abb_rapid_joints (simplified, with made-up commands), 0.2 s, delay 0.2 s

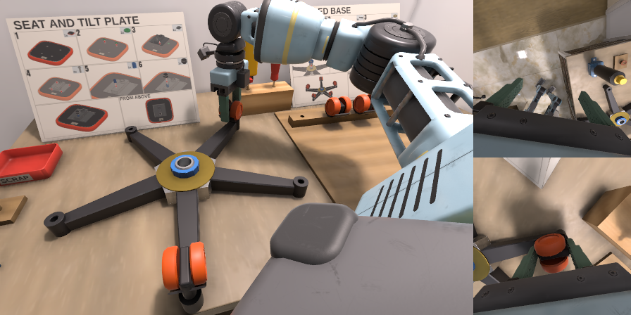R joints -35 116 76 81 98 -95 4, 551 -483 65, 0 0 -100, 21 -98 -1, 57. L joints 160 43 -90 86 -64 115 -105, 502 265 275, 0 0 -100, 44 -90 1, 110. Torso joints 273. Base. Head -52 40. Camera 206 -67 363, 47 -60 -65, -79 -62 0
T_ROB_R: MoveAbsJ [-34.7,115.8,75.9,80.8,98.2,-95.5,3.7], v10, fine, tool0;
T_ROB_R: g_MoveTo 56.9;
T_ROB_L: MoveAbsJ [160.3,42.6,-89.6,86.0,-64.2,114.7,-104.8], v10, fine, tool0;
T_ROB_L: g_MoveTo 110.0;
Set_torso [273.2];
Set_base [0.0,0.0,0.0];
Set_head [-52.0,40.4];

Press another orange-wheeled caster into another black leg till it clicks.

T_ROB_R: MoveAbsJ [-34.7,115.9,75.9,80.7,98.2,-95.5,3.6], v10, fine, tool0;
T_ROB_R: g_MoveTo 75.9;
